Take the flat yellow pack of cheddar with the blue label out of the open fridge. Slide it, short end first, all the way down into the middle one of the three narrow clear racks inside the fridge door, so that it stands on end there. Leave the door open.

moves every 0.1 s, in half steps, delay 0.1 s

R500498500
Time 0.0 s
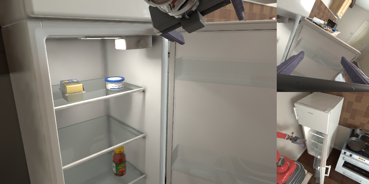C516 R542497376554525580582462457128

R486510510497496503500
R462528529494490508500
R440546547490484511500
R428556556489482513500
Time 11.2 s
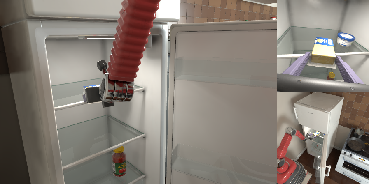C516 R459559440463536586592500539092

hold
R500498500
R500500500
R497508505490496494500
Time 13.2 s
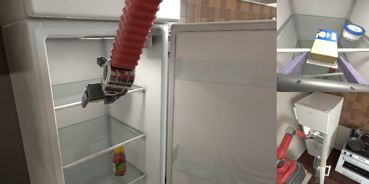C516 R458565441462554575589500546106

hold
hold
R499498498500500500474
hold
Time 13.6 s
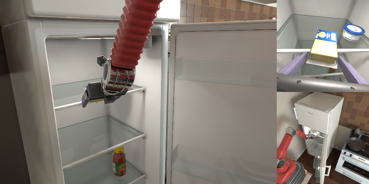C516 R458564441462554575589500546106

hold
R502498499
hold
hold
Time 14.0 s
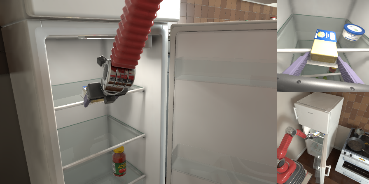C516 R458565441462554575589500546092

hold
hold
R500494500
R500486500
R500474500
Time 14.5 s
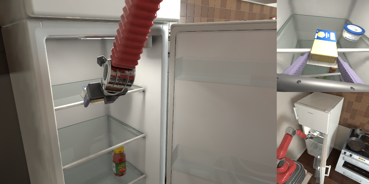C516 R458565441462555574589500546092

R500460500
R500454500502500501500
R500456500
R500470500502500501500
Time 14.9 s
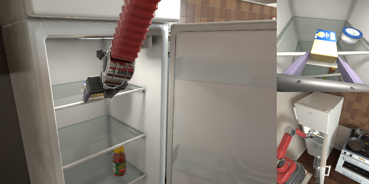C516 R458560441462555574589500546092

R500482500
hold
hold
hold
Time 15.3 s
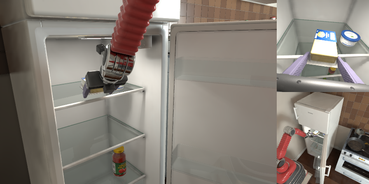C516 R458555441462555574589500546092

R507494496499506504500
R514494492496514509500
R522492488493522512500
R527490486490526515500
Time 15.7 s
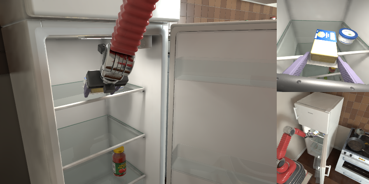C516 R460555440464555576592505540092

R533486485487532520500
R540484485485538523500
R541482483485542523500
R541482483483542523500
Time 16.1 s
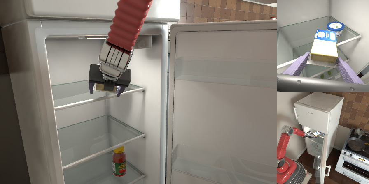C516 R468553437476559577597521514092

R540482481482540526500
R539484481482538526500
R536486480481538528500
R534488479479536530500
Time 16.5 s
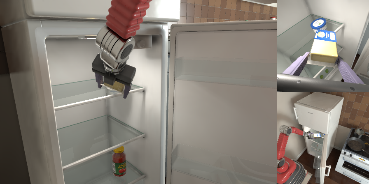C516 R476551433487566574590539482092

R532486481480534532500
R531486485480530532500
R532486487478526535500
R534488489479524539500
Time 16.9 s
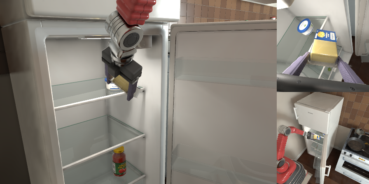C516 R482549429486574565571553454092

R537488492480522541500
R540488494481520538500
R530490494486512526500
R517492495493506514500
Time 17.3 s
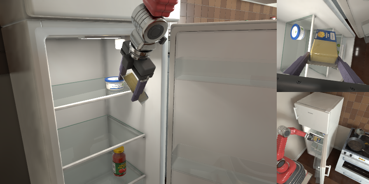C516 R490548427474578557545562436092

R509496495496504509500
R509496495496504507500
R511498493495504505500
R511494495498504507500
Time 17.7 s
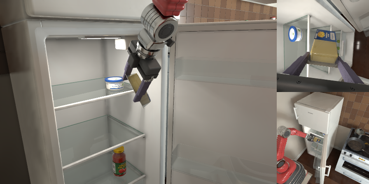C516 R492548426470579554539562432092

R508492498498502507500
R508492500500502508500
R510494499500504508500
R512494497498504509500
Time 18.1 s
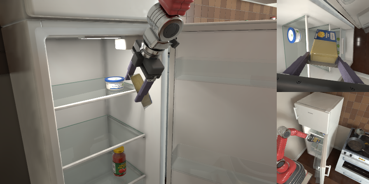C516 R494548426467579552534562429092

R519498487494508518500
R535500474485514531500
R546502465477520539500
R547506458475522540500
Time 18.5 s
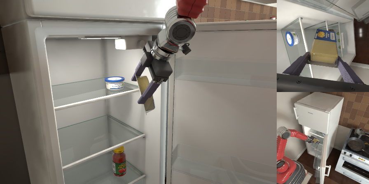C516 R498548423460577550522561424092

R545510459477524537500
R544514463478528535500
R543518468480534532500
R545520474481538530500
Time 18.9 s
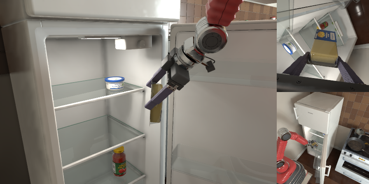C516 R507551414447571546491549413092

R548522479484540527500
R554526486485542523500
R560530490487546520500
R564530493488548518500
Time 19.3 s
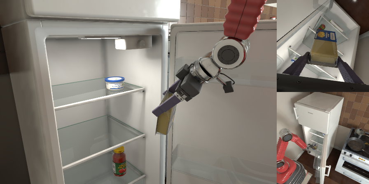C516 R519557410448566555453531418092

R569532494489550513500
R573532495490550511500
R574530499492550508500
R576530498494552508500
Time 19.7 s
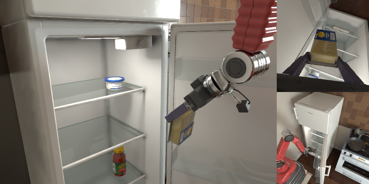C516 R534565408463565566424519439092

R575526501494552508500
R575522503496552507500
R576520505496552507500
R576518505498552507500
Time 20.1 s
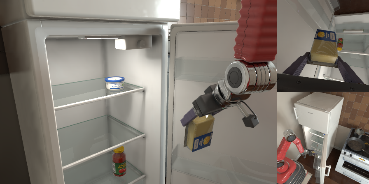C516 R548570409483566573407514466092

R576516505498552509500
R574516505498552509500
R573516503498550509500
R568516500496548507500
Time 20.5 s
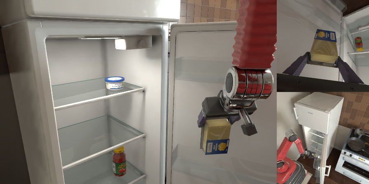C516 R566575409510568573401507508092

R564516498494544508500
R555518496494540510500
R548518495494534510500
R540516494494530508500
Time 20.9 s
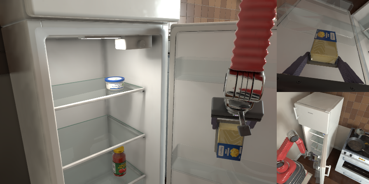C516 R579580408528572564407502538092

R528508497495520505500
R512502497
R502498499501502502500
hold
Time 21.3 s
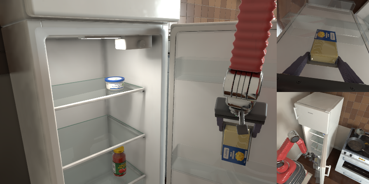C516 R584582408532574558412500548092

hold
R499496498498500501500
hold
R503498503
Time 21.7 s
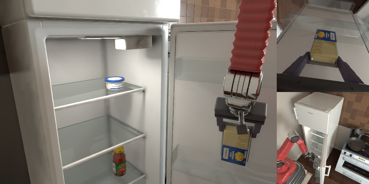C516 R584582407532575558413500549092

R509508518502500499500
R516524529
R513544524503500497500
R507556512503500497500
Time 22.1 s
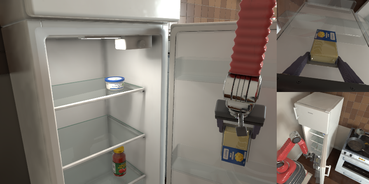C516 R586586412533574559413500549092

R501558504503500497500
R502552501
R503546503
R503540503
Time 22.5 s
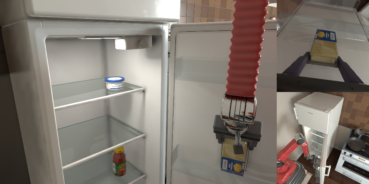C516 R587597413534572560413500549092

R501532504
R501524502
R502518501
R502512501
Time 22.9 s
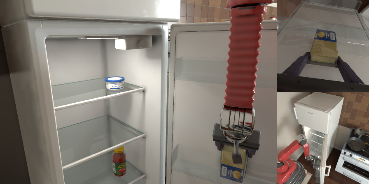C516 R587606414534573560413500549092

hold
hold
R500496500500500500500
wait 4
R499498498500500500520
hold
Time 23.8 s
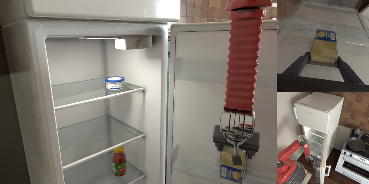C516 R588606414534572560413500549092

hold
hold
hold
hold
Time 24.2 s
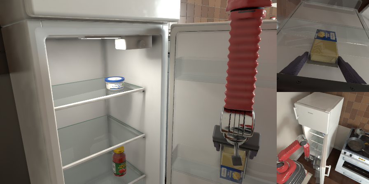C516 R587606414534572560413500549105

hold
hold
R499494496
R491488484
R483478467498500501500
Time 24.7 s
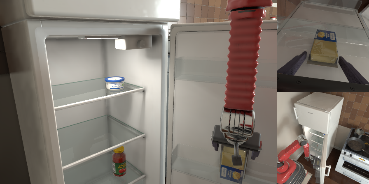C516 R587606414534572560413500549112

R471468452
R461460440
R451454434
R450456437
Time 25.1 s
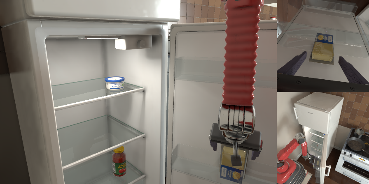C516 R582600405534573560413500549112

R455462448
R467474463
R483486482
R495494495
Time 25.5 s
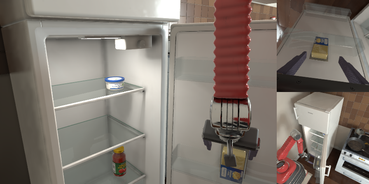C516 R572593394534573560413500549112

hold
hold
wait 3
R500500500
hold
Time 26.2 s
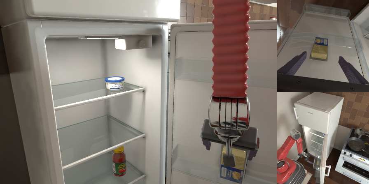C516 R572592393534573560413500549112

hold
hold
hold
hold
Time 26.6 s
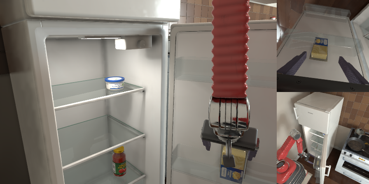C516 R572592393534573560413500549112

hold
hold
hold
hold
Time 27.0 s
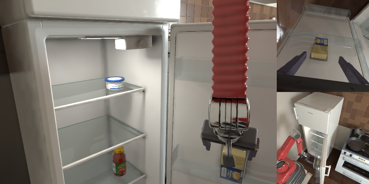C516 R572592393534573560413500549112

done
